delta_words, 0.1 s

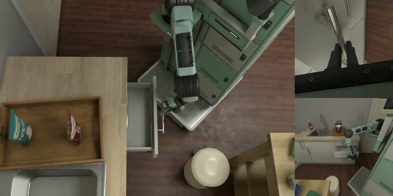R 154 1662 486, -65 67 -35, 72 70 1, 12. Camera 2313, 4 94 33, 100 -4 0

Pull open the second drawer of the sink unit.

R right 58 down 2 near 1 tipright 1 close 12
